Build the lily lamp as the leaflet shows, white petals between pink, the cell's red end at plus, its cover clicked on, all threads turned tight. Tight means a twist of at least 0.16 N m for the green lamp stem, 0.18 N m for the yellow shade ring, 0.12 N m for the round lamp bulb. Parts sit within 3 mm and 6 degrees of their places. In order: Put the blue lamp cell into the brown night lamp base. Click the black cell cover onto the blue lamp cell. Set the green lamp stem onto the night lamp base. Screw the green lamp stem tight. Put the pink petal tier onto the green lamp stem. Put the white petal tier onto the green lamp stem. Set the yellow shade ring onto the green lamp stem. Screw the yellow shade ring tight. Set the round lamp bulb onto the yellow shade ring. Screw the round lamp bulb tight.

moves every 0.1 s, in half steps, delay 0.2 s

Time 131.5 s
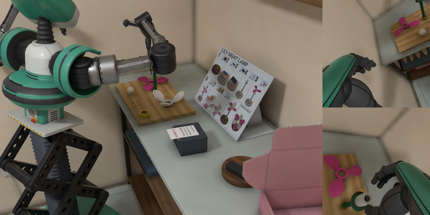C529 R485653666500600500544500590042t515518625i524575626m506575626r490540566l478540560e498620563 L361630683500600500416500446096t515512623i521394624m504394625r487393622l472396602e289648670

hold
hold
hold
R499500498
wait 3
R501512496
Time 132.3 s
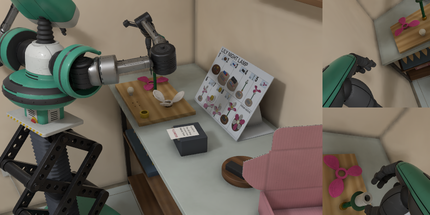C529 R485653666500600500544500590042t515518625i524575626m506575626r490540566l478540560e498620563 L361630683500600500416500446096t515512623i521394624m504394625r487393622l472396602e289648670

R500524494
R500536494
R499536498
R500534500
R500528500
R497516499
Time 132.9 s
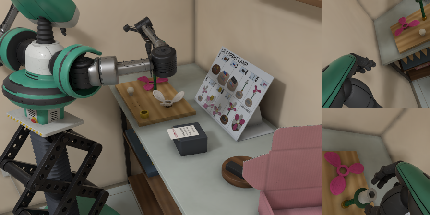C529 R485659665500600500544500590042t515518625i524575626m506575626r490540566l478540560e498623562 L361630683500600500416500446096t515512623i521394624m504394625r487393622l472396602e289648670

hold
R500500500
hold
hold
Rt500506500i500494500m500495500
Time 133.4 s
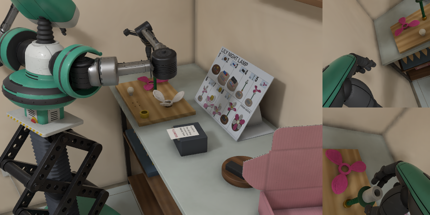C529 R485663665500600500544500590042t515518625i524575626m506575626r490540566l478540560e499625561 L361630683500600500416500446096t515512623i521394624m504394625r487393622l472396602e289648670

hold
Ri500494500m500495500
Rt500505500i500494500m500494500
Rt500505500i500494500m500494500
Rt500505500i500494500m500494500
